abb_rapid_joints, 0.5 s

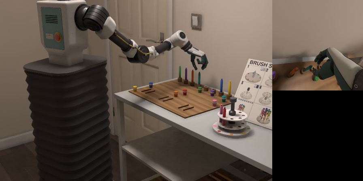R joints 44 11 54 -27 -72 56, 629 -432 141, 6 -9 -99, 52 -85 11, 23, tips 15 28 125, 24 66 125, 7 65 126, -10 40 66, -22 39 60. Torso joints 402. Base. Camera -1239 -1280 691, 77 54 -32, 57 -82 -3
MoveAbsJ [44.1,10.7,53.9,-27.0,-71.5,55.8], vmax, fine, tool0;
g_MoveTo 22.7;
Set_thumb [15.1,27.9,124.5];
Set_index [23.6,65.9,125.4];
Set_middle [6.7,65.4,125.9];
Set_ring [-10.1,40.3,65.7];
Set_little [-21.7,39.3,59.8];
Set_torso [402.0];
Set_base [0.0,0.0,0.0];

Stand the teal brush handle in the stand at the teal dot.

MoveAbsJ [44.1,10.7,52.6,-25.7,-68.7,53.3], vmax, fine, tool0;
Set_thumb [15.3,28.3,124.5];
Set_index [23.6,65.4,125.4];
Set_middle [6.7,65.5,125.8];
Set_ring [-10.2,40.4,65.6];
Set_little [-21.2,39.3,59.1];
Set_base [-0.1,-0.2,0.0];
